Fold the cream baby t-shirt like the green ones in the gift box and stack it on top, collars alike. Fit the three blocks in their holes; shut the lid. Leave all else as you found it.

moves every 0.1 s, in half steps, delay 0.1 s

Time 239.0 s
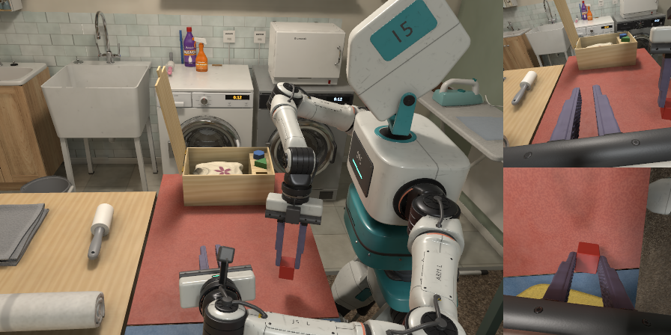C530 R527671431496598479599500484036e524597518 L482643409482531593598500519020e570625343

R494468547500498500500
R492468553500496500500
R493470559
R493472561502498498500
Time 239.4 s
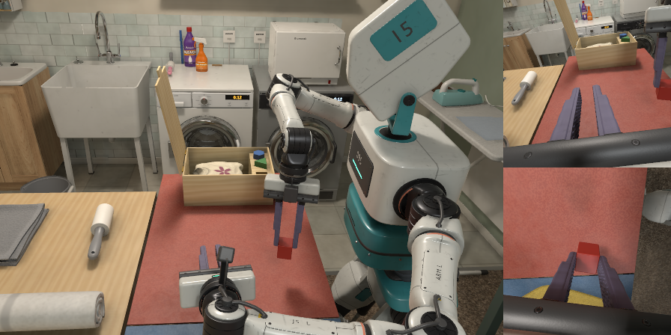C530 R525663441496598478599501486036e524594529 L482643409482531593598500519020e570625343

R493474559502496500500
R493476559502496500500
R493476561500496500500e511490559
R493476561500494500500
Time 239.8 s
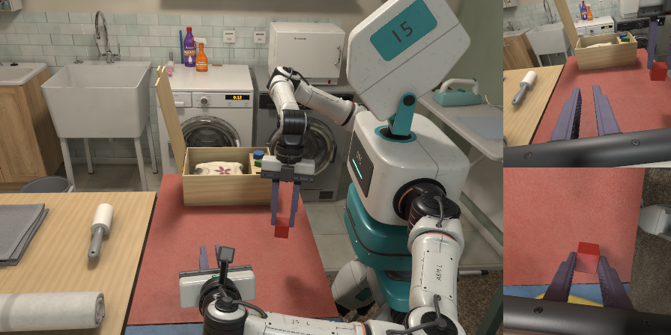C530 R524658455497598479599500489036e524592542 L482643409482531593598500519020e570625343

R493478563502494500500
R491478563502496498500
R489480565500496498500
R489482567500494500500
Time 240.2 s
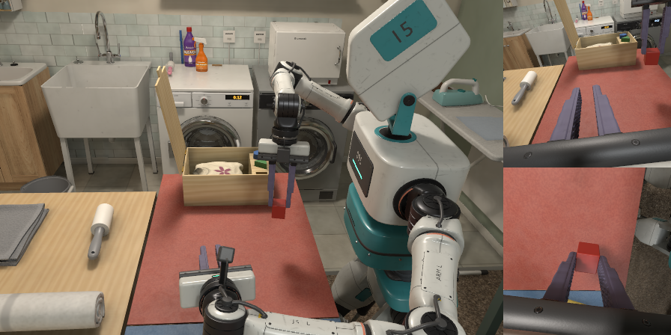C530 R522652468498598479600500493036e527592556 L482643409482531593598500519020e570625343

R489482569502494500500
R491484569502494500500
R491488567
R489492567502496500500
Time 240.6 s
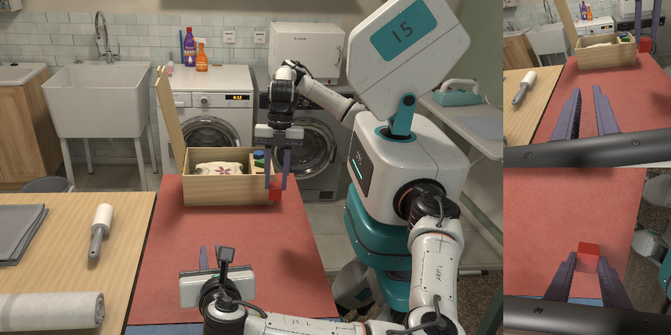C530 R519649484499598479600500497036e532594570 L482643409482531593598500519020e570625343

R489494567502494500500e530510552
R491498565500494500500e532512550
R491498565500496500500e532514548
R489500565502496500500
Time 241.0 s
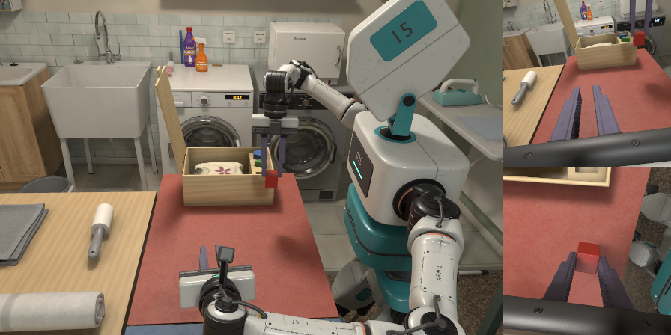C530 R517648498500598478600500501036e538597582 L482643409482531593598500519020e570625343

R489500563502496500500
R491502561500496500500
R491502559500494500500
R490500557
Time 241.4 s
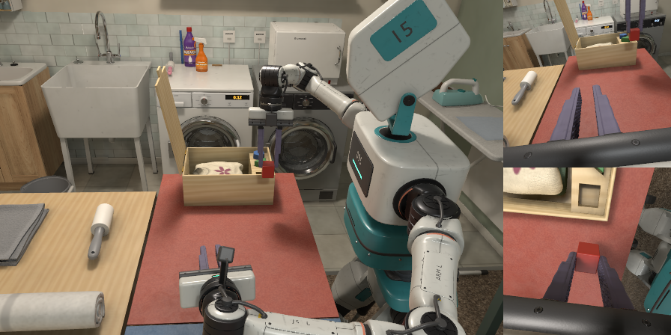C530 R515648512501598478600500504036e545602591 L482643409482531593598500519020e570625343

R492500553502496500500
R494502549
R494504547500498500500
R493508543500498500500
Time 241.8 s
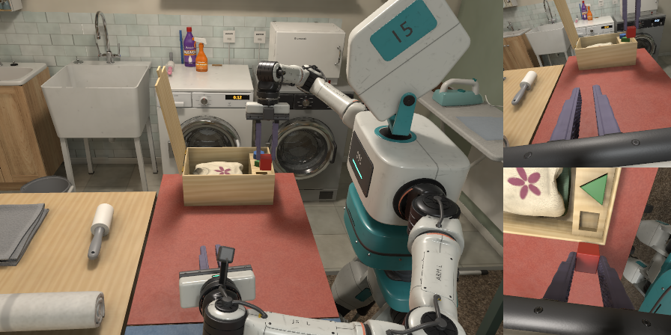C530 R513648523501598479600500507036e551605597 L482643409482531593598500519020e570625343

R493516539
R495522535502498500500
R496526522
R499528508
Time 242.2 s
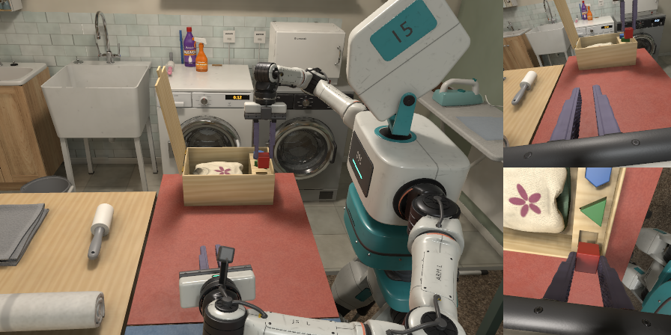C530 R512652532502598479600500509036e555609601 L482643409482531593598500519020e570625343

R500530502
R500528500e506506506
R500516500e506498504
hold
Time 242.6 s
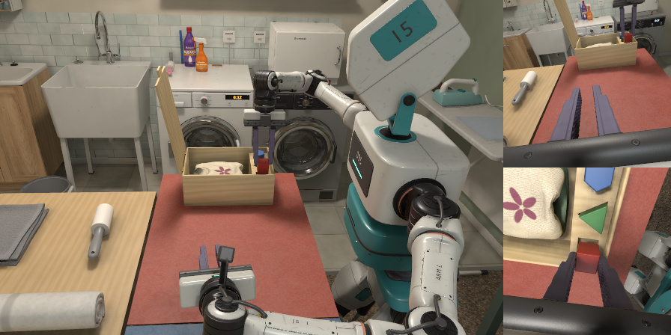C530 R512658532502598479600500509036e557611602 L482643409482531593598500519020e570625343

hold
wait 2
R500502498
R498504498
R498506500
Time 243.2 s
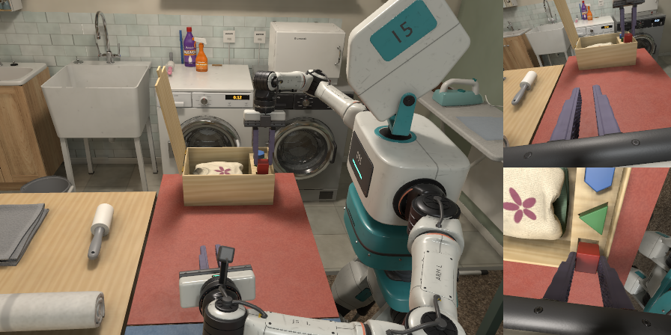C530 R512658532501598479600500509036e557611602 L482643409482531593598500519020e570625343

R498506500
R500506500
R500506500
R500508500
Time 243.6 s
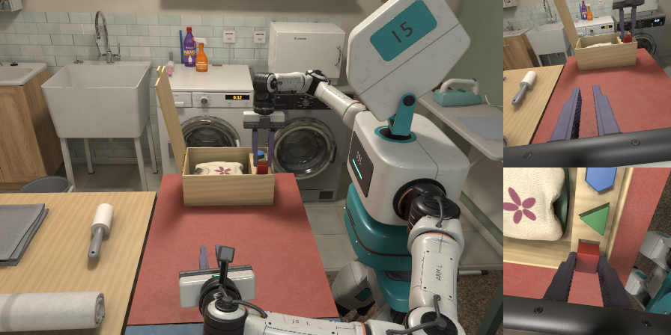C530 R511660532502598479600500509036e557611602 L482643409482531593598500519020e570625343

R500508500498500498500
R500506500
R500506500500500500500
R500506500
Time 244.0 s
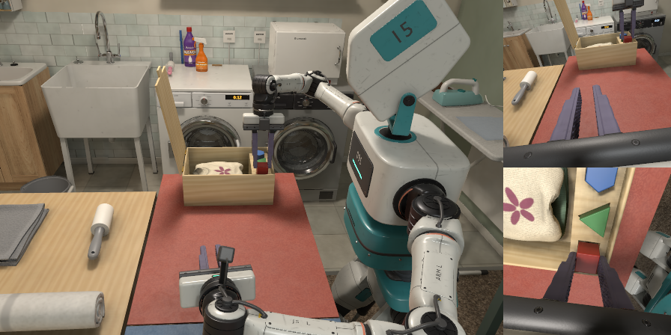C530 R511661532502598478600500509036e557612603 L482643409482531593598500519020e570625343

R500504500
R500502500
hold
hold
